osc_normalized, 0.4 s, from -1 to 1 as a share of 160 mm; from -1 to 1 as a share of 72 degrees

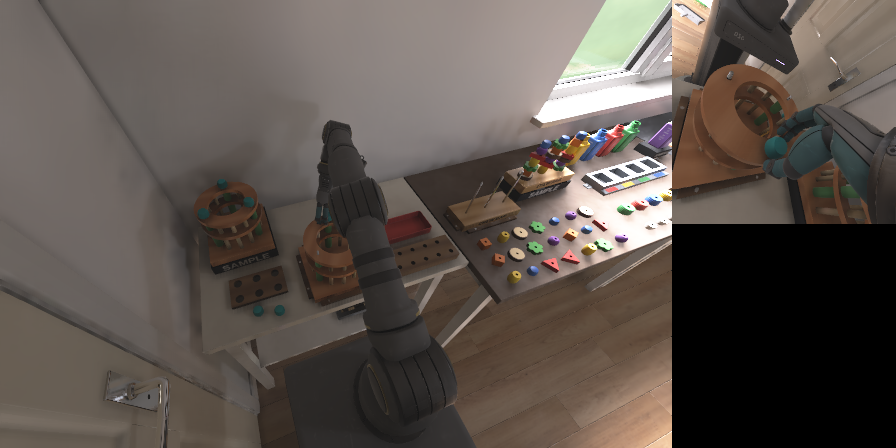R 508 -21 169, 0 0 -100, -75 66 0, 38, tips 13 14 104, 20 65 106, 5 65 105. Base. Camera 13 132 744, 61 -22 -76, -34 -94 0

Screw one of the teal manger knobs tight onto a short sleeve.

[-0.003, -0.005, -0.007, 0.000, 0.001, -0.037, 0.42, 0.003, 0.044, 0.000, 0.000, -0.060, 0.000, -0.002, -0.057, 0.003, 0.000, 0.000, 0.000]
